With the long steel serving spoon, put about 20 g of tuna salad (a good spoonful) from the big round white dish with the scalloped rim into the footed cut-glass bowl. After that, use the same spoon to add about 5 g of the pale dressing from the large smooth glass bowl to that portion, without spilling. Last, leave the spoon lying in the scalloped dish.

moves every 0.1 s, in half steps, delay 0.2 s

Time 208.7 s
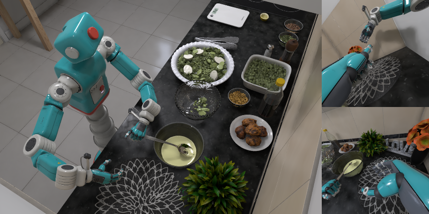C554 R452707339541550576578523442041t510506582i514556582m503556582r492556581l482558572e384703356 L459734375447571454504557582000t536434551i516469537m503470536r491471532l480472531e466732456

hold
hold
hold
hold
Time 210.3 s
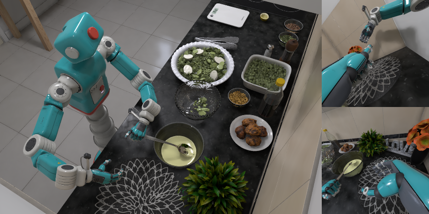C554 R452707339541550576578523442041t510506582i514556582m503556582r492556581l482558572e384703356 L459734375447571454504557582000t536434551i516469537m503470536r491471532l480472531e466732456

L497496505502502500500
L494494508
L492494510504504501500
L490494510504504501500
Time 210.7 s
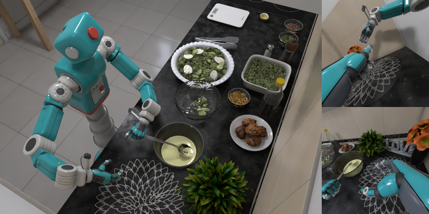C554 R452707339541550576578523442041t510506582i514556582m503556582r492556581l482558572e384703356 L458734376447571455505556583000t536434551i516469537m503470536r491471532l480472531e466732456

L492494510504504501500
hold
L497496505
hold
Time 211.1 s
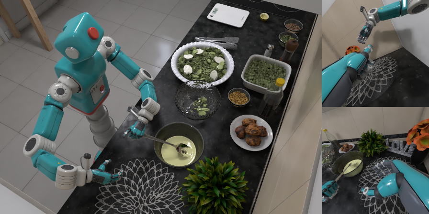C554 R452707339541550576578523442041t510506582i514556582m503556582r492556581l482558572e384703356 L457733377445572458506554584000t536434551i516469537m503470536r491471532l480472531e467731456

hold
hold
hold
hold
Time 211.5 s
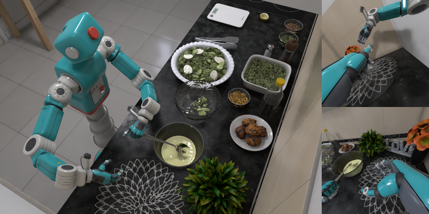C554 R452707339541550576578523442041t510506582i514556582m503556582r492556581l482558572e384703356 L457733377445572458506553584000t536434551i516469537m503470536r491471532l480472531e467731456

hold
hold
hold
hold
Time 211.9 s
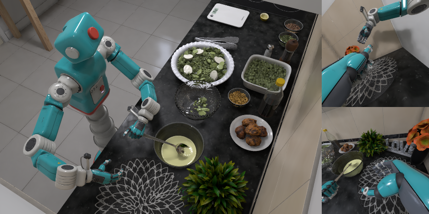C554 R452707339541550576578523442041t510506582i514556582m503556582r492556581l482558572e384703356 L457733377445572458506553584000t536434551i516469537m503470536r491471532l480472531e467731456

hold
hold
hold
hold
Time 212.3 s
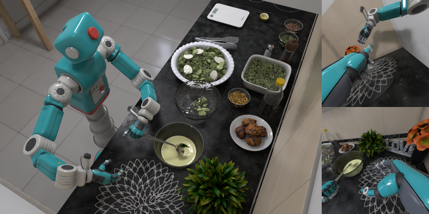C554 R452707339541550576578523442041t510506582i514556582m503556582r492556581l482558572e384703356 L457733377445572458506553584000t536434551i516469537m503470536r491471532l480472531e467731456

hold
hold
hold
hold
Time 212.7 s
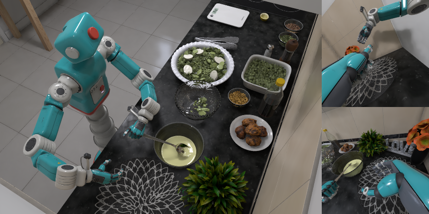C554 R452707339541550576578523442041t510506582i514556582m503556582r492556581l482558572e384703356 L457733377445572458506553584000t536434551i516469537m503470536r491471532l480472531e467731456

L495538505498502453500
L494572508496504411500
L499560506493504415500
L507524505494502446500
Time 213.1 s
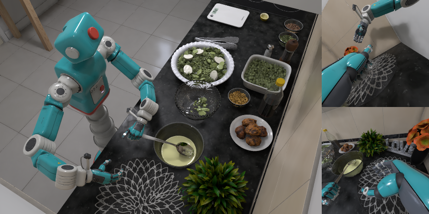C554 R452707339541550576578523442041t510506582i514556582m503556582r492556581l482558572e384703356 L457738377461582458518552584000t536434551i516469537m503470536r491472532l480472531e467731457

L505494503496500474500
L497476505
L491472504499500496500
L489478505
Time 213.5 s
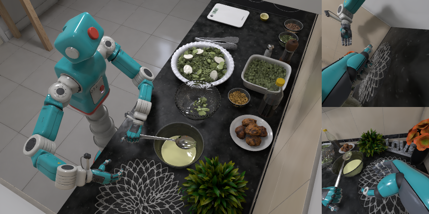C554 R452707339541550576578523442041t510506582i514556582m503556582r492556581l482558572e384703356 L458743377489589455536545582000t536434551i516469537m503470536r491472532l480472531e468732459

L487484505
L489488507
hold
hold
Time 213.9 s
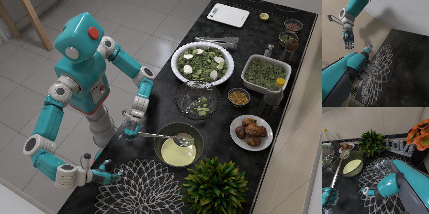C554 R452707339541550576578523442041t510506582i514556582m503556582r492556581l482558572e384703356 L456739378490589455536545582000t536434551i516469537m503470536r491472532l480472531e469730459

L497498503
hold
hold
hold
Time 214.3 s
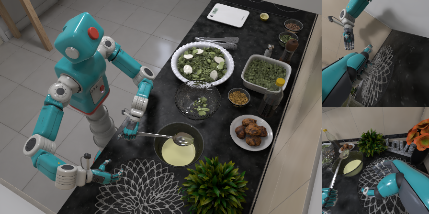C554 R452707339541550576578523442041t510506582i514556582m503556582r492556581l482558572e384703356 L456739378490589455536545582000t536434551i516469537m503470536r491472532l480472531e469730459

hold
hold
hold
hold
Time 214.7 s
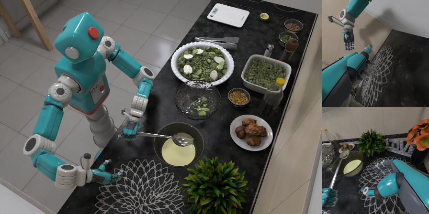C554 R452707339541550576578523442041t510506582i514556582m503556582r492556581l482558572e384703356 L456739378490589455536545582000t536434551i516469537m503470536r491472532l480472531e469730459

hold
hold
hold
hold
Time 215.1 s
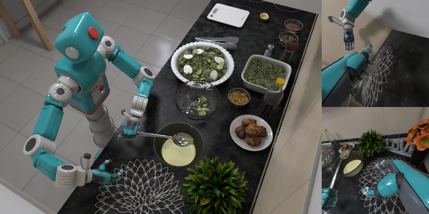C554 R452707339541550576578523442041t510506582i514556582m503556582r492556581l482558572e384703356 L456739378490589455536545582000t536434551i516469537m503470536r491472532l480472531e469730459

hold
hold
hold
hold
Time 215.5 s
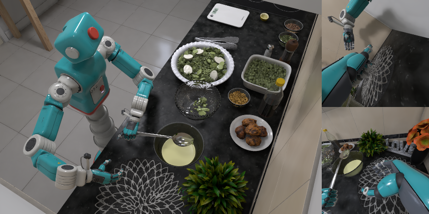C554 R452707339541550576578523442041t510506582i514556582m503556582r492556581l482558572e384703356 L456739378490589455536545582000t536434551i516469537m503470536r491472532l480472531e469730459

hold
hold
hold
hold
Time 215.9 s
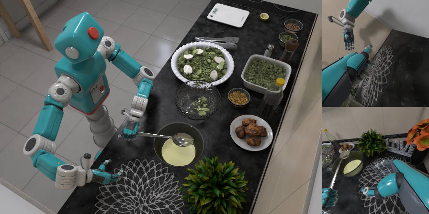C554 R452707339541550576578523442041t510506582i514556582m503556582r492556581l482558572e384703356 L456739378490589455536545582000t536434551i516469537m503470536r491472532l480472531e469730459

hold
hold
hold
hold
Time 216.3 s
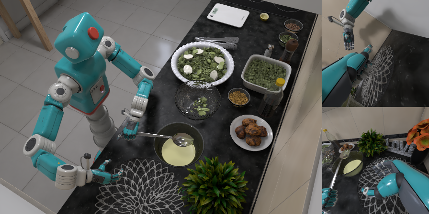C554 R452707339541550576578523442041t510506582i514556582m503556582r492556581l482558572e384703356 L456739378490589455536545582000t536434551i516469537m503470536r491472532l480472531e469730459

hold
hold
hold
hold
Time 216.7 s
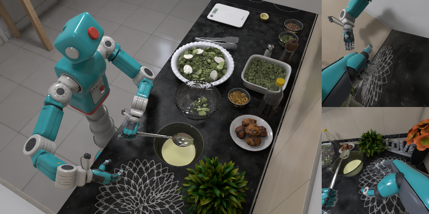C554 R452707339541550576578523442041t510506582i514556582m503556582r492556581l482558572e384703356 L456739378490589455536545582000t536434551i516469537m503470536r491472532l480472531e469730459

hold
hold
hold
hold
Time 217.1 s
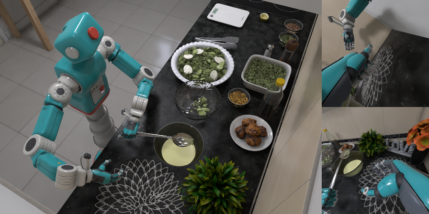C554 R452707339541550576578523442041t510506582i514556582m503556582r492556581l482558572e384703356 L456739378490589455536545582000t536434551i516469537m503470536r491472532l480472531e469730459

hold
hold
hold
hold
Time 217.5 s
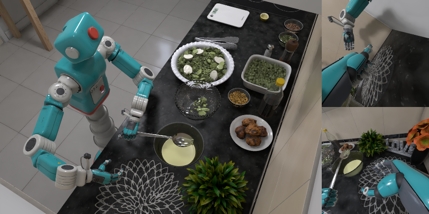C554 R452707339541550576578523442041t510506582i514556582m503556582r492556581l482558572e384703356 L456739378490589455536545582000t536434551i516469537m503470536r491472532l480472531e469730459

hold
hold
hold
hold
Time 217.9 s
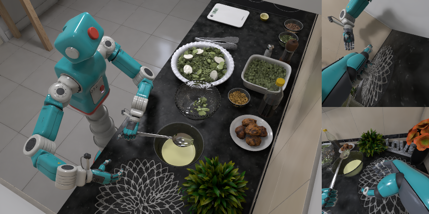C554 R452707339541550576578523442041t510506582i514556582m503556582r492556581l482558572e384703356 L456739378490589455536545582000t536434551i516469537m503470536r491472532l480472531e469730459

hold
hold
hold
hold
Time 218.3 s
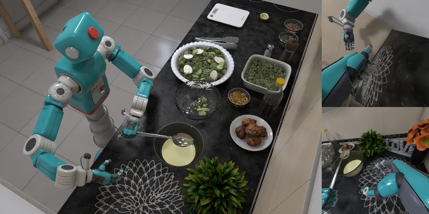C554 R452707339541550576578523442041t510506582i514556582m503556582r492556581l482558572e384703356 L456739378490589455536545582000t536434551i516469537m503470536r491472532l480472531e469730459

hold
hold
hold
hold
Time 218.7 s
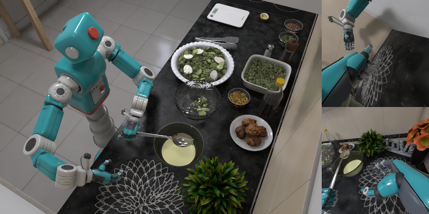C554 R452707339541550576578523442041t510506582i514556582m503556582r492556581l482558572e384703356 L456739378490589455536545582000t536434551i516469537m503470536r491472532l480472531e469730459

hold
hold
hold
hold
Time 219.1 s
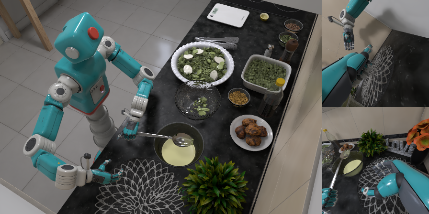C554 R452707339541550576578523442041t510506582i514556582m503556582r492556581l482558572e384703356 L456739378490589455536545582000t536434551i516469537m503470536r491472532l480472531e469730459

hold
hold
hold
hold
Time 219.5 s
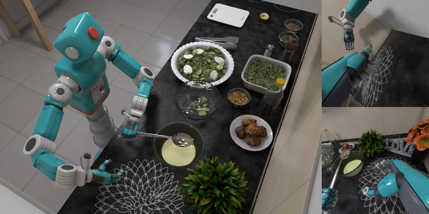C554 R452707339541550576578523442041t510506582i514556582m503556582r492556581l482558572e384703356 L456739378490589455536545582000t536434551i516469537m503470536r491472532l480472531e469730459

hold
hold
hold
hold
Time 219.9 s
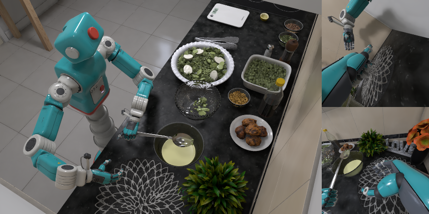C554 R452707339541550576578523442041t510506582i514556582m503556582r492556581l482558572e384703356 L456739378490589455536545582000t536434551i516469537m503470536r491472532l480472531e469730459

hold
hold
hold
hold
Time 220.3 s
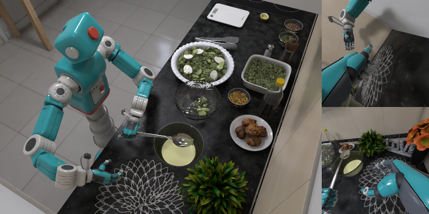C554 R452707339541550576578523442041t510506582i514556582m503556582r492556581l482558572e384703356 L456739378490589455536545582000t536434551i516469537m503470536r491472532l480472531e469730459

hold
hold
hold
hold
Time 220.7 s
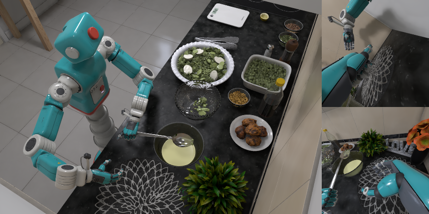C554 R452707339541550576578523442041t510506582i514556582m503556582r492556581l482558572e384703356 L456739378490589455536545582000t536434551i516469537m503470536r491472532l480472531e469730459

hold
hold
hold
hold
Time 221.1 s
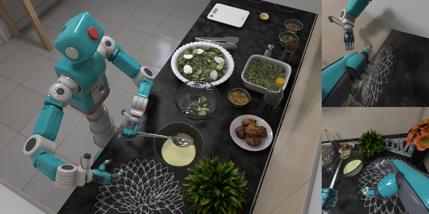C554 R452707339541550576578523442041t510506582i514556582m503556582r492556581l482558572e384703356 L456739378490589455536545582000t536434551i516469537m503470536r491472532l480472531e469730459

hold
hold
hold
hold
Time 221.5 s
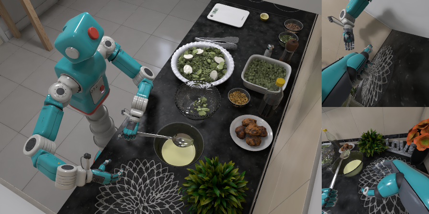C554 R452707339541550576578523442041t510506582i514556582m503556582r492556581l482558572e384703356 L456739378490589455536545582000t536434551i516469537m503470536r491472532l480472531e469730459

hold
hold
hold
hold
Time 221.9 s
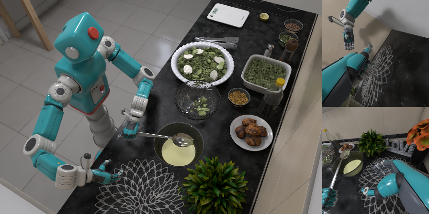C554 R452707339541550576578523442041t510506582i514556582m503556582r492556581l482558572e384703356 L456739378490589455536545582000t536434551i516469537m503470536r491472532l480472531e469730459

hold
hold
hold
hold
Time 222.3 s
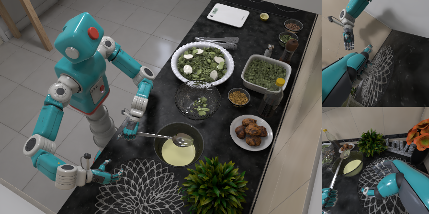C554 R452707339541550576578523442041t510506582i514556582m503556582r492556581l482558572e384703356 L456739378490589455536545582000t536434551i516469537m503470536r491472532l480472531e469730459

hold
hold
hold
hold
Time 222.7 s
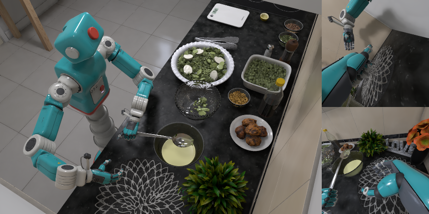C554 R452707339541550576578523442041t510506582i514556582m503556582r492556581l482558572e384703356 L456739378490589455536545582000t536434551i516469537m503470536r491472532l480472531e469730459

hold
hold
hold
hold
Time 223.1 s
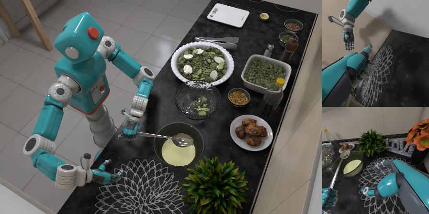C554 R452707339541550576578523442041t510506582i514556582m503556582r492556581l482558572e384703356 L456739378490589455536545582000t536434551i516469537m503470536r491472532l480472531e469730459

hold
hold
hold
hold
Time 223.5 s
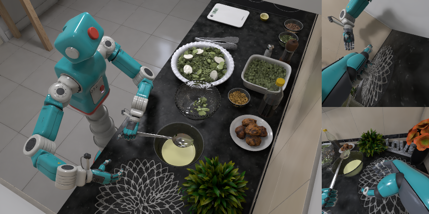C554 R452707339541550576578523442041t510506582i514556582m503556582r492556581l482558572e384703356 L456739378490589455536545582000t536434551i516469537m503470536r491472532l480472531e469730459

hold
hold
hold
hold
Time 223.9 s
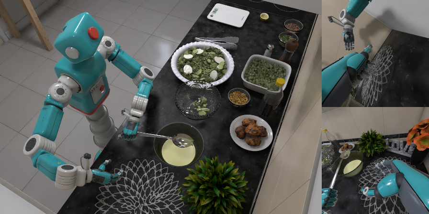C554 R452707339541550576578523442041t510506582i514556582m503556582r492556581l482558572e384703356 L456739378490589455536545582000t536434551i516469537m503470536r491472532l480472531e469730459

hold
hold
hold
hold
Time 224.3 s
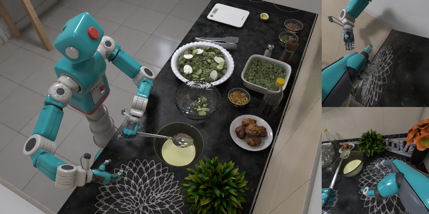C554 R452707339541550576578523442041t510506582i514556582m503556582r492556581l482558572e384703356 L456739378490589455536545582000t536434551i516469537m503470536r491472532l480472531e469730459

hold
hold
hold
hold
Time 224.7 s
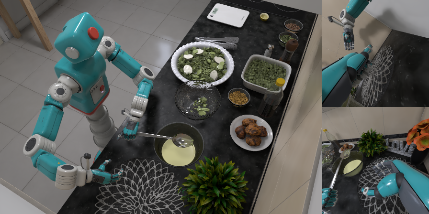C554 R452707339541550576578523442041t510506582i514556582m503556582r492556581l482558572e384703356 L456739378490589455536545582000t536434551i516469537m503470536r491472532l480472531e469730459

hold
hold
hold
hold
